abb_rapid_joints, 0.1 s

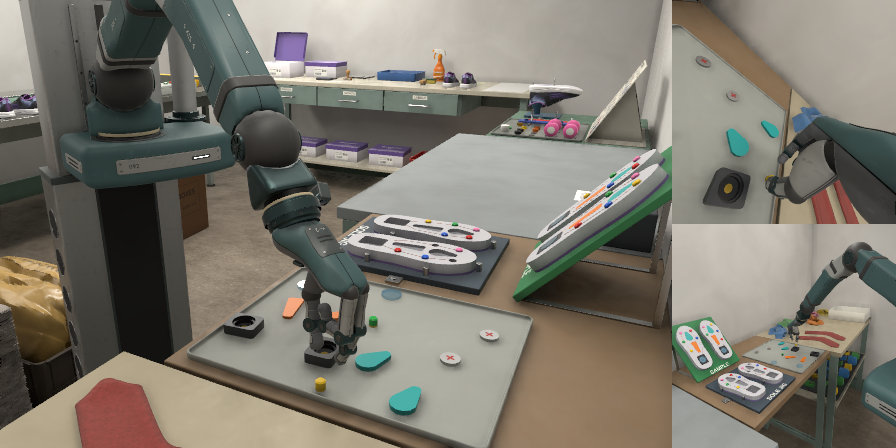R joints 3 51 82 10 -11, 745 -27 53, 1 -12 -99, 99 10 -1, 12, tips 15 27 124, 16 66 126, 7 44 74. Torso joints 624. Camera 1171 -352 388, -74 58 -34, 62 79 0
MoveAbsJ [2.9,50.6,81.8,10.3,-11.1], vmax, fine, tool0;
g_MoveTo 12.3;
Set_thumb [15.5,27.3,124.0];
Set_index [15.6,65.7,125.5];
Set_middle [6.5,43.5,74.5];
Set_torso [624.1];

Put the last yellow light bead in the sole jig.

MoveAbsJ [4.1,52.5,80.2,9.7,-11.7], vmax, fine, tool0;
g_MoveTo 12.4;
Set_index [15.5,65.9,125.5];
Set_middle [6.5,43.5,73.9];
